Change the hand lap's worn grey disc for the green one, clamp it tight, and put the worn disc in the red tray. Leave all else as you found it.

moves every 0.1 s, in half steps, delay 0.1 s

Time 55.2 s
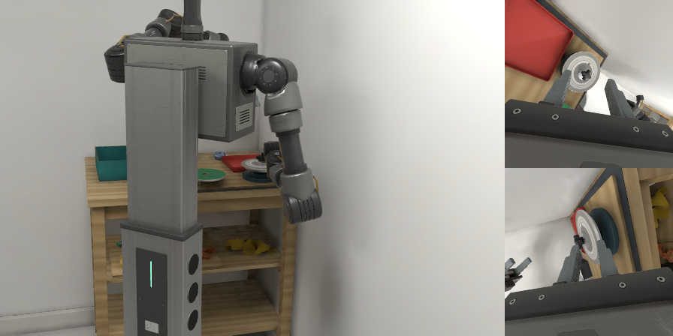C515 R523636756498533594504594467026e542631628 L507595810539589478545461420054e432514782

R469538521558488508500 L518578435530598528500e636532440
R475534532540492506500 L519590437533594523500e610546449
R484528535520496502500 L519600443533586517500e587554457
R492514528 L519598449531578511500e561558469
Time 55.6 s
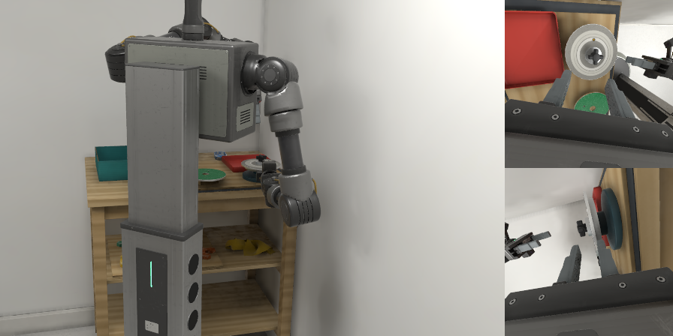C515 R518643759491501600500600499026e538632630 L511610798509598482492482402054e454522773

R498506513 L517590456530568507500e543552477
L516572465524552503500e525546487
L515552474517538501500e516536492
L506528487508520499500e506520498
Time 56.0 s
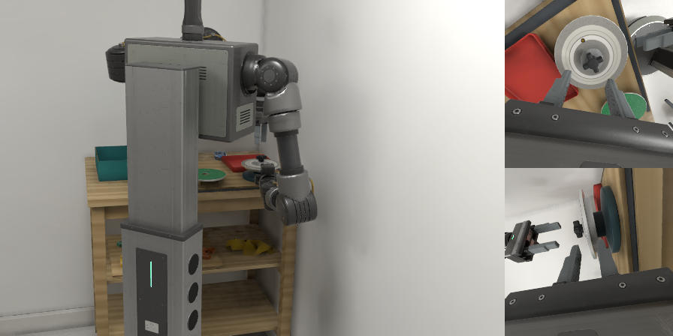C515 R517645762491500600500600500026e538633632 L514626790500600497453498412054e460531770

L503512495e502508499
Le500502500
hold
hold
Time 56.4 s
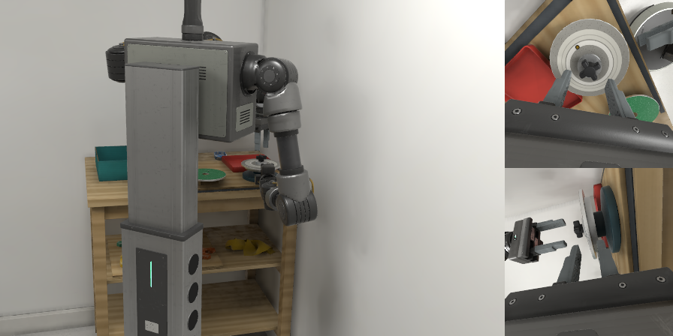C515 R517644762491500600500600500026e538633632 L515629789500600500448500415054e460532770

R501500515 L501524497e501528504
R500502532500498500500 L501548497500498500500e505548496
R499502542 L502560499500496500500e509554497
R499502540 L501550504e507546496
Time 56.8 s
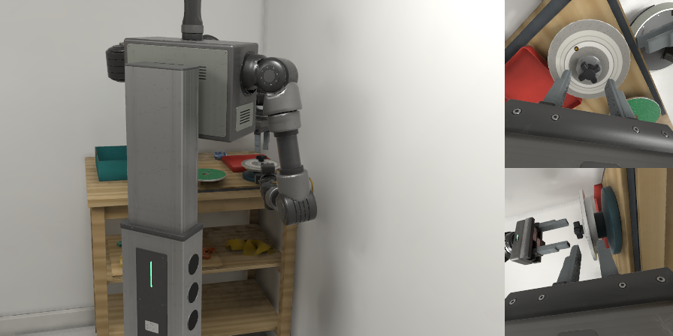C515 R517645766490500600500600500026e538633637 L515634788500600500449500414054e461539769

R499500534500498500500 L500530500
R498500526 L499512498
R497498516
hold
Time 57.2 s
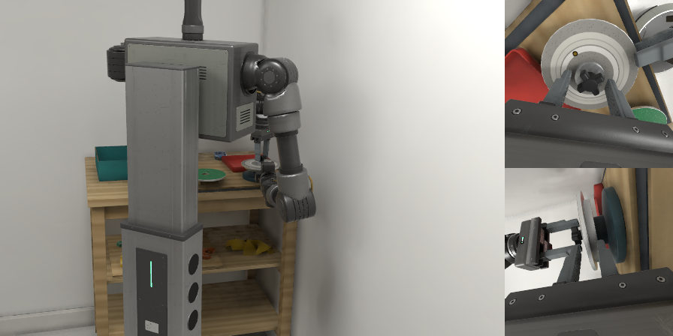C515 R517645772489500599500600500026e538634642 L515640789500600500449500414054e462543769

hold
hold
R500500500500500500474 L500500500500500500460
L498500501500500500460
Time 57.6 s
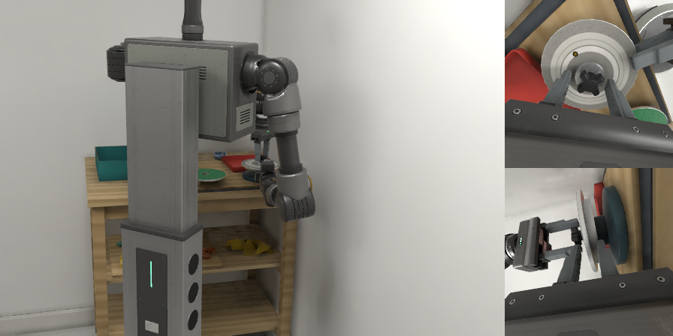C515 R517645772489500599500600500025e538634642 L515640789500600500449500414054e462543769

L498500501500500500460
R500500500 L500500500500500500460
L501498502502500499466
hold
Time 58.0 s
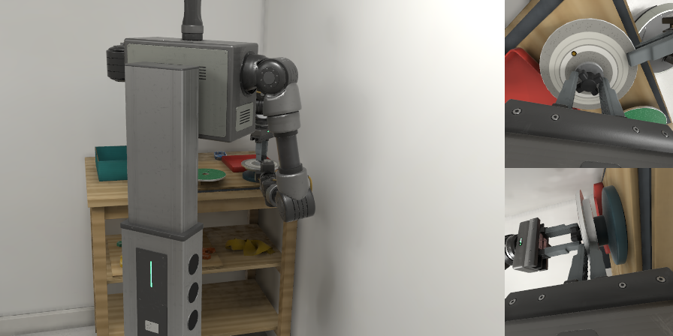C515 R517645772489500599500600500006e538634642 L515640788500600500449500414032e462543769

L501498502500492500500
L501498502500456500500
L501498504500414500500
L501498504500386500500
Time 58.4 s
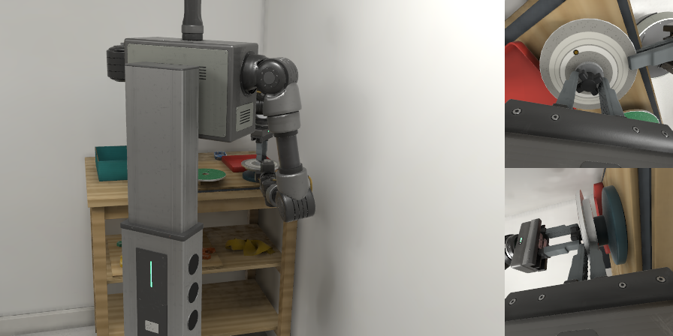C515 R517645772489500599500600500006e538634642 L515640788500600500472500404032e461545769

L501498504500378500500
L501498502500376500500
L501496502501376502500
L501496502501378502500e503506495
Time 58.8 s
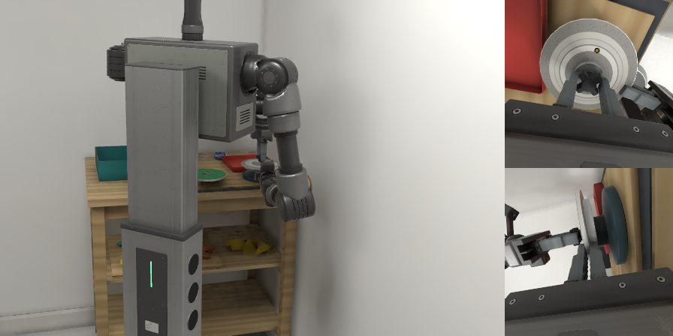C515 R517645772489500599500600500006e538634642 L515640788500600500550500413032e461550770

L501496502500378500500
L501496502500378500500e502494499
L501496502501376502500e504494494
L501496502500376500500e504492499
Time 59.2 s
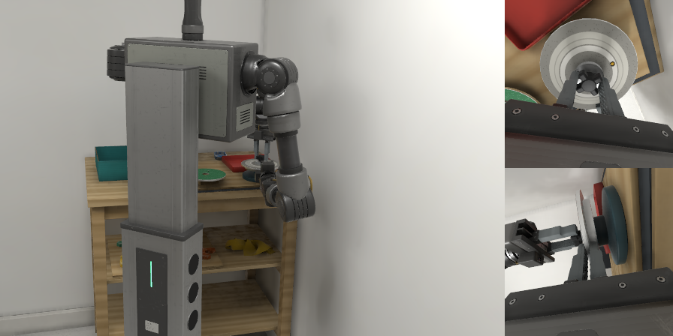C515 R517645772489500599500600500006e538633642 L515640788500600500597500474032e461549770

L501496502500376500500e502496499
L501496502498378501500
L501496502498378501500e504500499
L501494502498376501500e502496499
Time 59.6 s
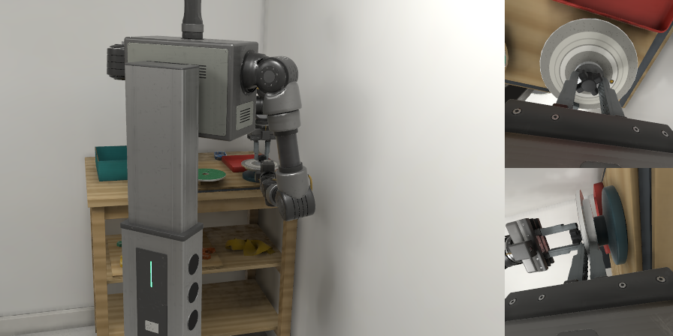C515 R517645772489500599500600500006e538633642 L515640788500600500586500551032e461550770

L501494502498378501500e504490501
L501494502498376501500e504494499
L501494502498376501500e506496498
L501494502498376501500e503498497
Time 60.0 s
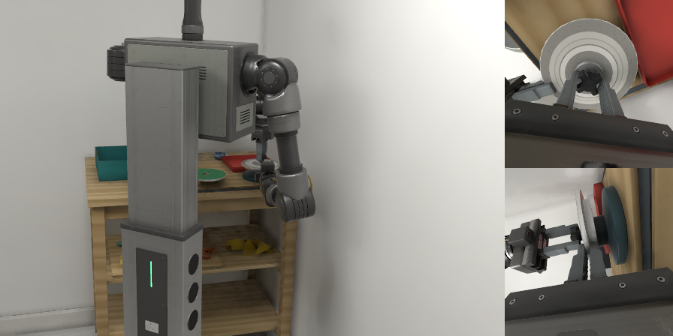C515 R517645772489500599500600500006e538634642 L515640788500600500523500597032e461549770

L501494502498376501500e501498497
L501494502498376501500e501498497
L501494502498376501500e503494497
L501494502500376500500
